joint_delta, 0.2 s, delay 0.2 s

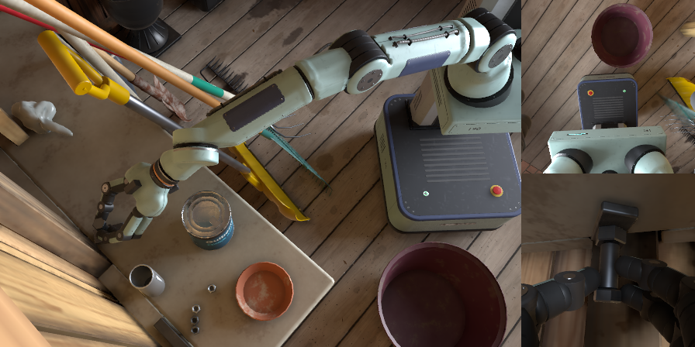R joints 59 45 -7 39 -16 26 -90, 466 -1094 1001, 34 -75 -56, 91 41 0, 15, tips 0 -19 174, 15 15 175, -15 22 177. L joints -47 42 -20 33 -73 158 51, 532 -27 1282, 0 0 -100, 0 -100 0, 152, tips 0 92 177, 15 -91 178, -15 -91 178. Torso joints 433. Camera 769 -769 1990, -38 1 -93, 4 100 -1

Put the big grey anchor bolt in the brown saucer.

R487449495519488536490485t500511496i500494499m500485496 L500499501502502497503500
